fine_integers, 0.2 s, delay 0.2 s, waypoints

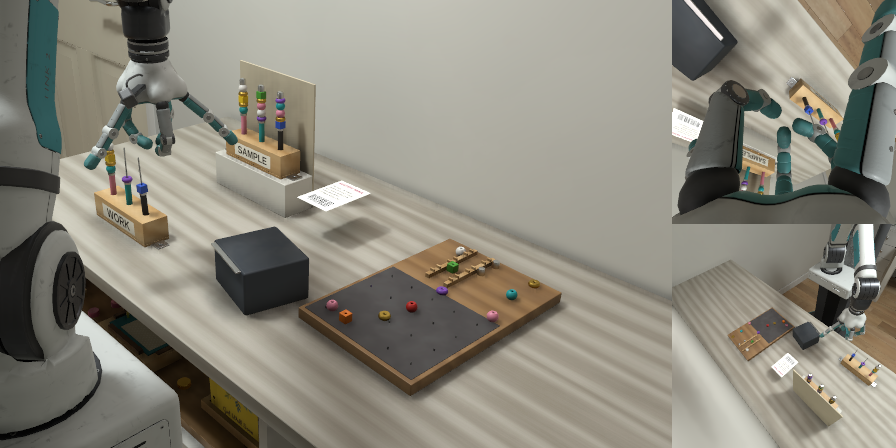R 451 385 194, 1 1 -100, 26 97 1, 22, tips 0 -19 133, 111 -36 131, 11 15 132, -11 16 132, -113 -37 129. Base. Camera -110 -565 622, 64 62 -46, 71 -70 3
45142,38452,19374,4053,31096,137,2158,0,-1850,13250,11089,-3591,13105,1058,1527,13208,-1132,1562,13219,-11268,-3656,12901,0,0,0

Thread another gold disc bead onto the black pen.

45185,27138,18374,9906,29772,-13,2112,0,-1787,13166,11347,-3699,12839,976,1465,13204,-1103,1518,13212,-11288,-3614,12915,2,9,3
